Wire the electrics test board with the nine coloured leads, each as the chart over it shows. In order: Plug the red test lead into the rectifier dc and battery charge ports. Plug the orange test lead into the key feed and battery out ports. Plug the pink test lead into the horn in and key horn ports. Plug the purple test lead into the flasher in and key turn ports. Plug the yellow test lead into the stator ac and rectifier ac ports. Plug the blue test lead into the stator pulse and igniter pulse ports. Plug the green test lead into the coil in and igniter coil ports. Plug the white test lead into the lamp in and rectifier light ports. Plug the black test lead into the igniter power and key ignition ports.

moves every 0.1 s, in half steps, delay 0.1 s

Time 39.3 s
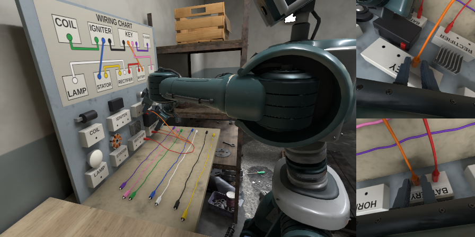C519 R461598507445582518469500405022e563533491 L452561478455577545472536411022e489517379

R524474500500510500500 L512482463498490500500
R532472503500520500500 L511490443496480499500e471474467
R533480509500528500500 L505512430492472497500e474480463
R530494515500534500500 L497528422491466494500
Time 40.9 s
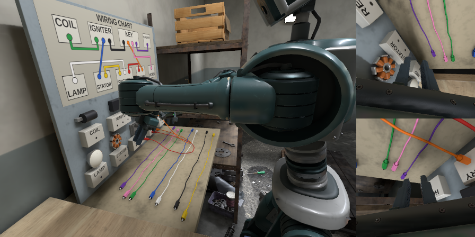C519 R482595519480582554406499466022e566529493 L450582419452585479559514420022e474520358

R523504522500536500500 L493530422491464494500e489514470
R523504522500536498500 L494528424490462496500e491512470
R521506520500538498500 L493528422490460496500e491518468
R521506520500538500500 L493530422490462496500e491518468
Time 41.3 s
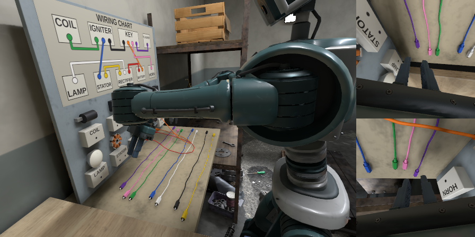C519 R488596524498582557400500496022e561531490 L448589401464584460581506442022e471524350

R521508520500536500500 L493530422491462494500
R521512522500536500500 L494534424490464496500
R515522521500532498500 L490548440492470497500
R507530517500526498500 L487562457494478497500
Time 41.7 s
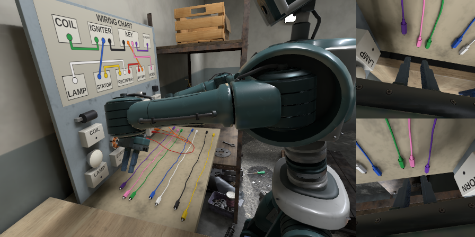C519 R491598528511582556402500520022e558532488 L447595387477583448592502462022e470528345

R502532512500516500500 L489556478
R499526506500508500500 L493536493500496500500
R500514502 L498516502
hold
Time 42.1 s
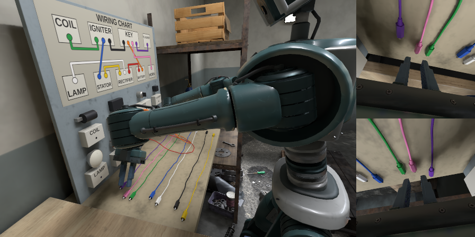C519 R492604530517582554405500530022e552536482 L445605382483582445595500469022e471534344

hold
hold
R500506500 L500506500
R498516500 L498516500
R498528500500502500500 L498530500
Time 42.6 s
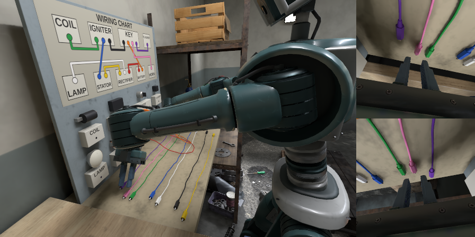C519 R492604530517582555405500530022e552537481 L445606382482582446595500469022e471535344

R498536500 L498536500
R500532500 L500532500e506510511
R500522500 L500522500
L500510500
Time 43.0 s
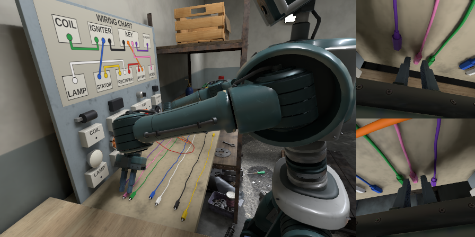C519 R492611530518582554405500531022e549541477 L445613382483582445595500469022e472538346

hold
hold
R500500502500500500478 L500498500500500500478
hold
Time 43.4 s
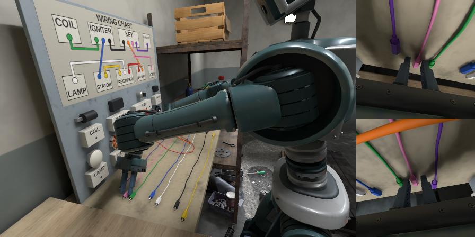C519 R492612530518582554405500531022e548542476 L445614382482582445595500469022e473538347

hold
R500500498
hold
hold
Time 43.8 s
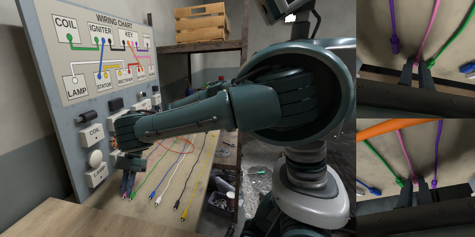C519 R492612530518582555405500531013e548542476 L445614382482582445595500469013e473538347

hold
R502490498 L502490500
R505478497 L508476501
R517464493500496500500 L525462498501506496500
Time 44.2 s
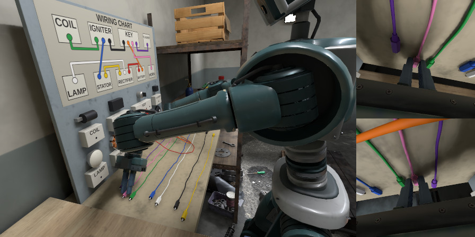C519 R492611530518582555405500531013e549541477 L445612382482582446595500469013e473538346

R531456485500490500500 L544454491501512492500
R550458480500484500500 L559462485502518488500
R565470476500478500500 L568474483500524486500
R577480474500472500500 L574482480501526484500e492486464
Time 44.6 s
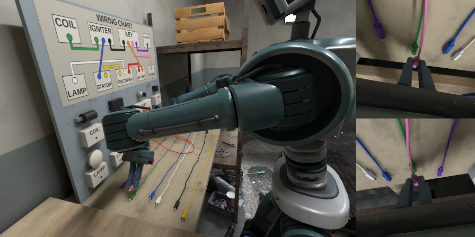C519 R502602526511582556402500520013e567533493 L457604380482584449590493457013e470533338

R584480471500470500500 L581480477503530482500e492482464
R590478468500468500500 L587480474503532480500
R593478467500466500500 L592480473501532480500
R593478467500466500500 L591480475501532480500
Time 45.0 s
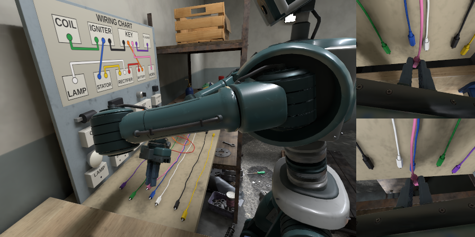C519 R518599520499582558400500499013e584529500 L472600376482587454578485440013e468530331

R593478467498466500500 L591478475501532480500
R593478467498466500500 L589478474501532480500
R591478466500466500500 L591480475501532480500e498486500
R580480469502468498500 L586480480503532482500e496472512
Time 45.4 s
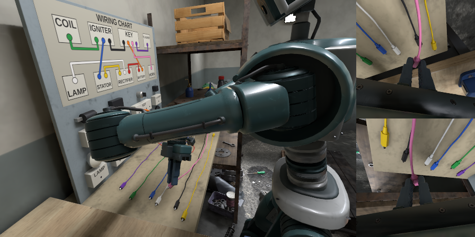C519 R537594513485582555403499474013e610524502 L492596370484590460559476423013e468531327

R561482472500470498500 L574478492505530485500e497478518
R530482479501474496500 L551478512506528489500e500486526
R488484488503480496500 L521478542507524495500
R448488495505484495500 L497478568510522502500
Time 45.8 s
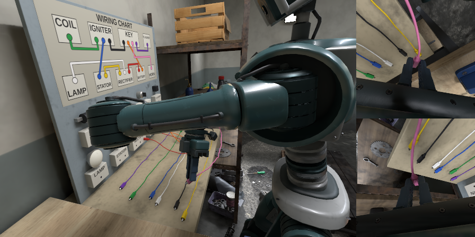C519 R548590507475582552411501455013e630521498 L505591370484593467538475411013e468526330

R417494500507486493500 L477476589513520506500
R400498502508486491500 L467474600516520511500
R394500503508486491500 L463472603516520511500
R394504503508486491500 L463472603516518511500
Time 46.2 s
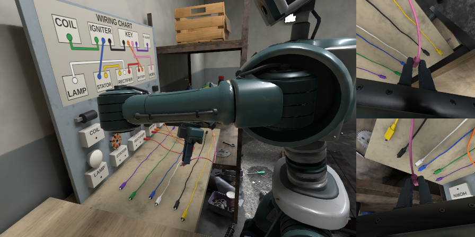C519 R527589507474580554417510445013e609524502 L500585392474595480524487404013e469522344

R396508503510486491500e392506501 L463472603516518511500
R396512503510486491500e394504493 L465472604516520511500
R396512503510484491500 L465470604516520511500
R404516502508484491500 L466470596516518511500
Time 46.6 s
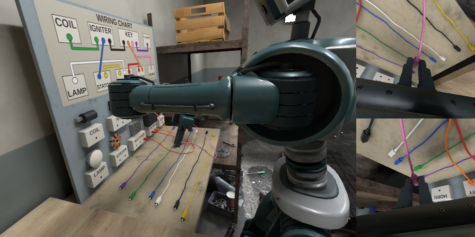C519 R507591508474579556423518439013e592525502 L493580411466594493512497401013e471518351

R417516500507486493500 L470474584514516510500e513480531
R435514501505490495500 L477480567511512508500
R457508501505494497500 L484486546507508505500
R478502500502496498500 L492492525506506503500
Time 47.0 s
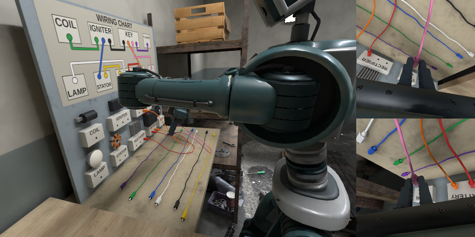C519 R491593508473577557430525433013e575527498 L487575428460592505502507400013e474515359

R492502499
L500500502
L500500500
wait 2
R500500500 B501496500
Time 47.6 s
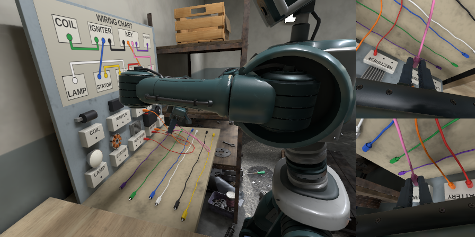C519 R489594508473577558431526433013e573528496 L486574430460591508500508400013e475515360

B505489500
B509481501
B511477501
B511477501
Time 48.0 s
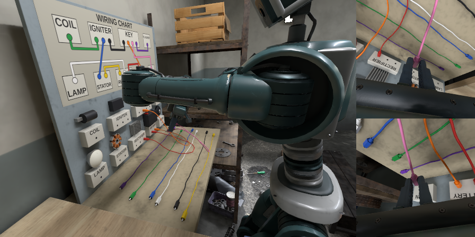C519 R490594516473577558431526432013e573528504 L487574437460591508500508400013e476515367

B508482501
B504491501
hold
hold
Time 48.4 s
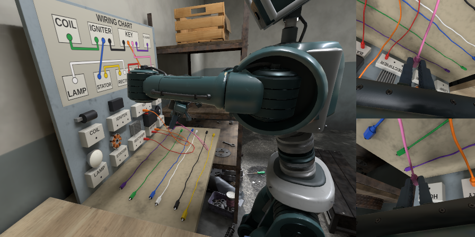C519 R490594521473577557431526432013e573528509 L487574443460591507500508400013e476515372

hold
hold
hold
hold
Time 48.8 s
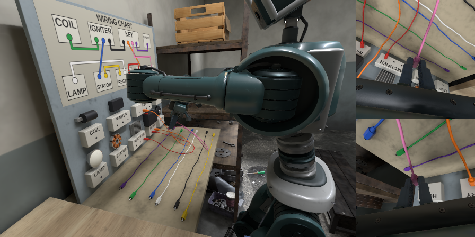C519 R490594520473577557431526432013e573528509 L487574442460591508500508400013e476515372

R493502503502498498500 L496496510502502500500
R487506508503496496500 L492494523504504503500
R482510513503490494500 L487488542507508505500
R477512515505484495500 L482482562509512508500
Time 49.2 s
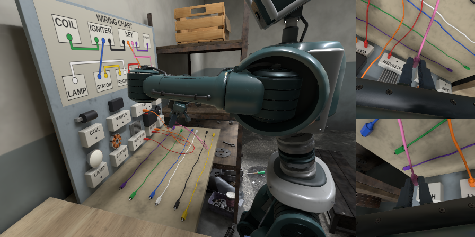C519 R488594522473577558433528431013e572528508 L486573445459590510498510401013e476514372

R477512516505478495500 L474474581513514508500
R481512517505474495500 L470472594515518509500
R487512518505470495500 L465472600516518511500e526494541
R491512519505468495500 L463474601516518511500e526494537
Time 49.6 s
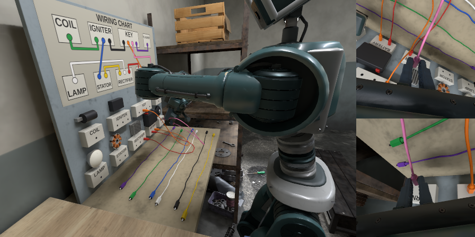C519 R483597525466576556447533422013e571528508 L480568463455587522486518403013e480514379

R492512521505470495500 L457474598516520511500
R490512521505472497500 L454478592514518510500
R478510521503476496500 L448488570511512508500
R468506521501482496500 L445494548
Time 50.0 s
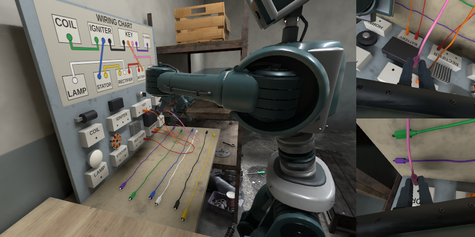C519 R481600530457575549468538413013e573528509 L469563484452580537472527408013e487515389

R469504515500490498500 L453498527504504501500
R478502509 L469500513502502500500
L487500504
L496498501
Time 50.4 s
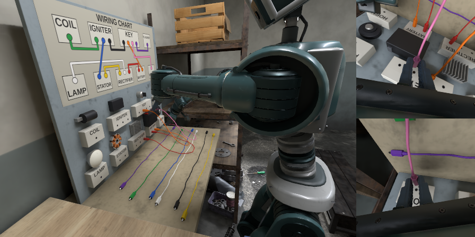C519 R476600532455576548472539412013e570529507 L462563488453579539471528409013e489516391

R500500500
hold
R498500500
R495496505 L492498497
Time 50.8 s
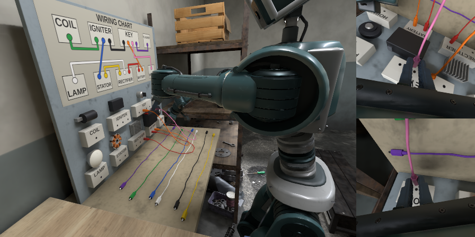C519 R476600533455576548472539412013e569529507 L462563488453579539471528409013e489516391

R490492509 L487496496
R486492510 L482496497
R485494508 L482498499
R482498509 L483498503
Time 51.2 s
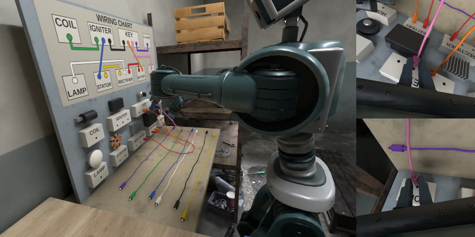C519 R473599534455576548472539412013e568529506 L459562487453579539471528409013e489516391

R481500507 L483500505
R479500505 L479500505500500502500
R475500506 L475502504
R470500507502498502500 L469502505502498502500
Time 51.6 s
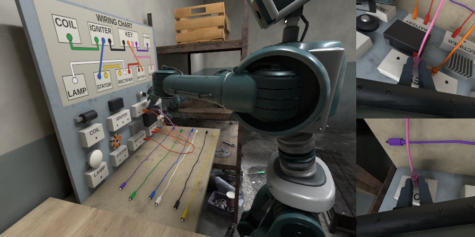C519 R470599535456576548472539412013e564530504 L456562488453579539470527409013e490517392

R468500509 L465502506501498504500
R472500508 L467502505
R472500508501496506500 L473502504
R474500508
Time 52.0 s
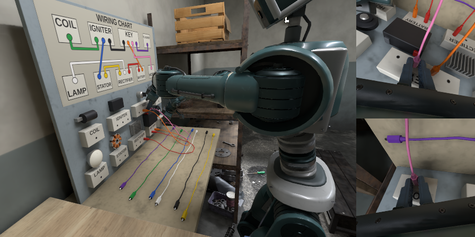C519 R469598536457577548472539412013e561530502 L455562488453579539470527409013e492518394

hold
R477500506 L473502504
R485500504 L482502501
R494500501501498504500 L492502501502498502500
R498500500 L498500500
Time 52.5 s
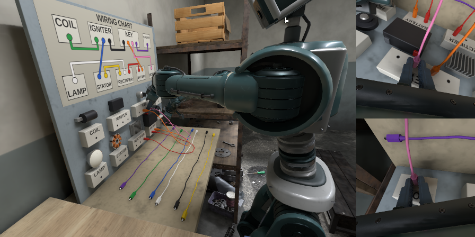C519 R469599536456576548472539412013e562530503 L455562488453579539470527409013e491518393

R502500500 L500500498e497492495
L500500498500500500500e498490498
R500500498
hold
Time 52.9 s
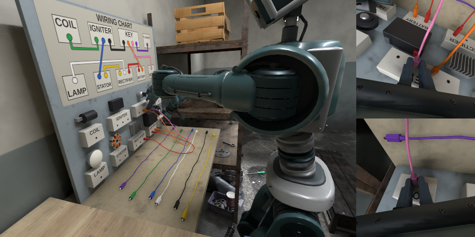C519 R469599536455576548472539412013e563530504 L455562488453579539470528409013e490516392

hold
L502500498
hold
R502500498500500498510 L502500498500498500510
R502500498500500498509 L502500498500500500509
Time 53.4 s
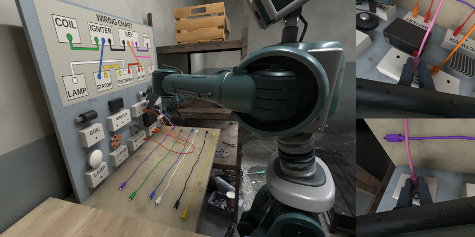C519 R469599536455575548472539412013e563530504 L455562488453579539470528409013e490516392

hold
hold
R502496498 L504496499
R507490495 L509486493
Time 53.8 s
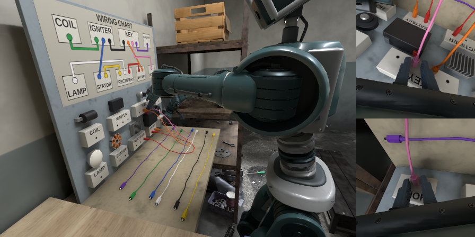C519 R469599535456576548473539412022e563530504 L455562488453579539470528409022e490516392

R514480490500504502500 L514476476498494500500
R523472485497510504500 L520474453496486497500
R527472486497518506500 L519482432496476497500
R528482492497528506500 L513498419494468497500
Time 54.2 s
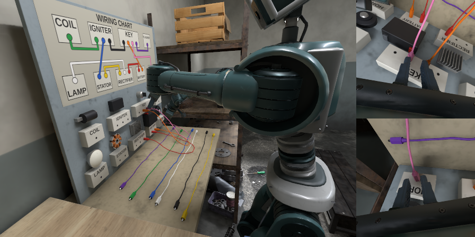C519 R473594533456575549467538413022e566527506 L459557481451580535477527407022e487513388

R525492498495532507497 L506512414492462497503e477486466
R524498502494532509500 L500518413490460496500e481490468
R524500504494532509497 L498522413491460494500e482496473
R524500504495532507500 L498526416493462495500
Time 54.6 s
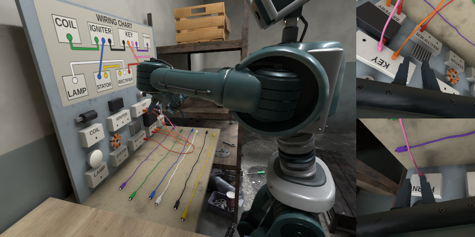C519 R478593533464575555447532422016e569527507 L460559463445582517503522403025e481510380

R521500506495532507500 L492530416492460497500
R521502508495532507500 L489534419492460497500
R521502508495532507495 L486540423490460496500
R521502510494532509500 L482544426491462494500e487520478
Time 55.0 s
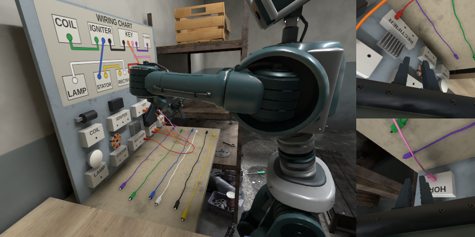C519 R483593534474576560426524438011e569528507 L458567444446584495535516408025e477513373

R520504511494532509500 L478548427493462495500e488516476
R520506513495534507500 L475550429492462497500
R514510512495532507497 L475548429492462497500
R510512512494532509500 L477546429492462497500
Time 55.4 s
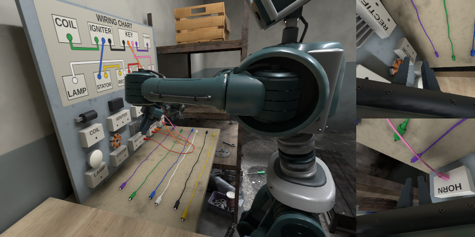C519 R487594536483577562413518454007e568529507 L454576431451585478556511418025e475516370

R511516510494532509500 L478544427492462497500
R507518507495532507500 L478544425492462497500
R503520509497532508500 L478542425494462497500
R501522508496532510500 L480542424492460497500e492520472
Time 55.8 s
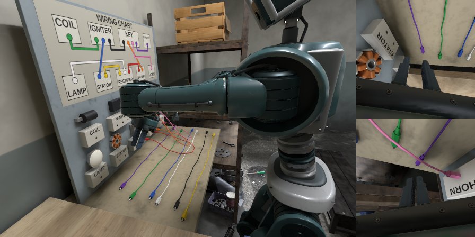C519 R489597539493578562404510475006e565532505 L449585415462584462577506437025e473523364

R501524508494532509504 L480540426492460497500
R499526508494532509504 L480542426492462497500
R495528505495530507500 L476550435494468497500
R493528505495524505497 L469562454496476497500
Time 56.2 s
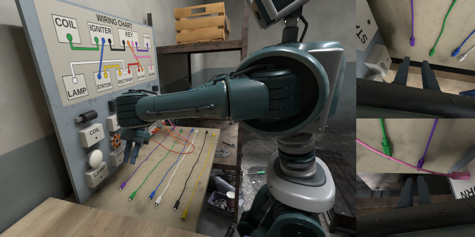C519 R489602540502581559400503498010e560535500 L445594399477583449592501461025e471528357

R491526507497518506517 L469560477498484500500
R491524507499512504500 L479544492
R491516505 L488524500
hold
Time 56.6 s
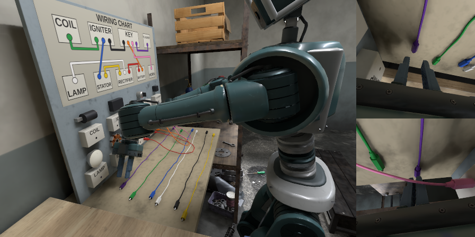C519 R487608541506582557401500510004e554539494 L440605394483582445595500470025e473534358

hold
L502500500500500500500
hold
L500500500
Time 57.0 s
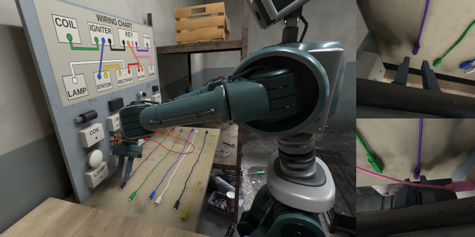C519 R486608542506582557401500510024e553540493 L439606394483582446595500470025e473535358

hold
hold
R498502502 L498508500
R497506504500502500500 L496518501
R495514503 L494530501
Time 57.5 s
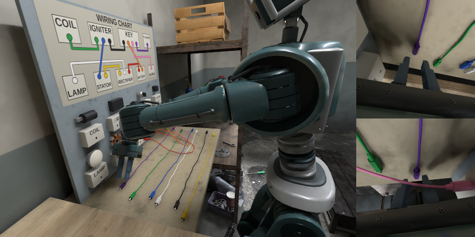C519 R486608542506582557401500510027e552540493 L439606394483582446595500470025e473535358

R495520503 L496536501
R498518500 L498532502
R500514500 L500522502
R500510500
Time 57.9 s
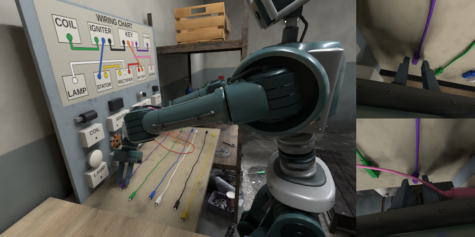C519 R485611542506582557401500511027e550542490 L438613395483582445595500470025e475539361

L500504500
hold
R502504498500500498473 L500500500500500500475
hold
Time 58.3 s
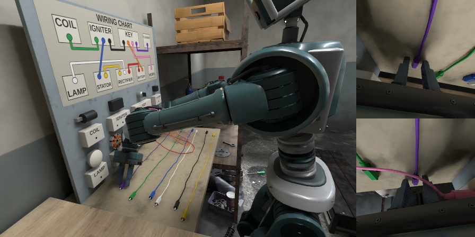C519 R485612542506582557401499511026e550542489 L438614395483582446595500470025e475540361

hold
R500502500500500500500
hold
hold
R506498499 L504492499e494486499
